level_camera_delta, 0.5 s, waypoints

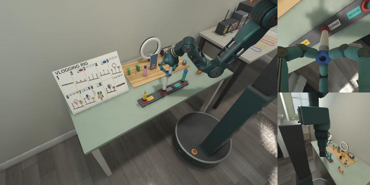R 188 651 730, -4 100 -1, 85 3 -52, 24, tips 0 -21 136, 17 10 136, -18 10 136. Base. Camera 846, 0 76 65, 100 0 0

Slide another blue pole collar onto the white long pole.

R501508501500500500486t500507496i491492493m510490491 B500500500
